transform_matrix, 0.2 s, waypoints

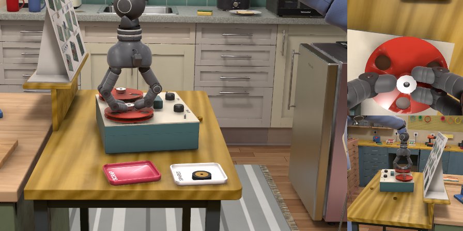R 723 79 101, 0 0 -100, 90 44 0, 18, tips 0 -22 159, 15 18 161, -15 19 160. Base. Camera 355 1443 512, 18 -94 -29, -98 -19 2
matrix: -0.444 0.896 -0.003 0.723 0.896 0.444 -0.002 0.079 -0.001 -0.003 -1.000 0.101; gripper: 0.018; thumb: 0.000 -0.022 0.159; index: 0.015 0.018 0.161; middle: -0.015 0.019 0.160
base: 0.000 0.000 0.000

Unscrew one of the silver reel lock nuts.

matrix: -0.717 0.697 -0.003 0.722 0.697 0.717 -0.002 0.078 0.001 -0.003 -1.000 0.100; gripper: 0.002; thumb: 0.000 -0.018 0.157; index: 0.015 0.016 0.159; middle: -0.015 0.015 0.159
